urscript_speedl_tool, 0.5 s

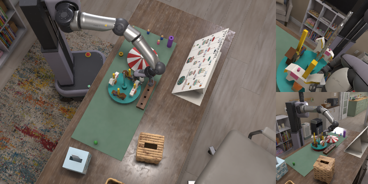R 46 1518 631, -14 95 -29, -89 1 46, 11, tips 13 22 104, 13 54 105, 5 38 53, -8 36 47. Base. Camera 1671, 3 93 35, 100 -4 0

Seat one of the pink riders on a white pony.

speedl(in_tool([-0.058, 0.006, -0.090, -0.15, 0.05, 0.41]), a=5)
rq_move(176)
set_thumb([0.000, -0.015, 0.000])
set_index([0.000, 0.019, 0.000])
set_middle([0.000, -0.002, 0.015])
set_ring([0.000, -0.004, 0.012])
set_base([0.000, 0.000, 0.000])
